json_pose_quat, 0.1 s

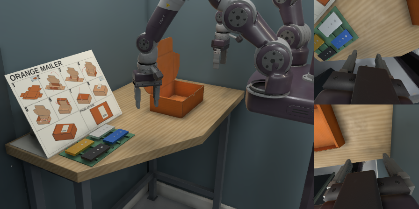R 384 -287 161, 0 0 -100, 2 -100 0, 94. L 455 268 135, 2 -1 -100, -70 -71 0, 56. Base. Camera -116 1187 582, 46 -80 -39, -86 -50 1
{"right": {"position": [0.384, -0.287, 0.161], "rotation": [0.002, -1.000, -0.010, -0.001], "gripper": 0.094}, "left": {"position": [0.455, 0.268, 0.135], "rotation": [0.002, 0.926, -0.378, 0.010], "gripper": 0.056}, "base": [0.000, 0.000, 0.000]}

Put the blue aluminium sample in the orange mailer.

{"right": {"position": [0.385, -0.286, 0.161]}, "left": {"position": [0.456, 0.269, 0.134], "rotation": [0.002, 0.926, -0.378, 0.009]}, "base": [0.030, 0.040, 0.004]}
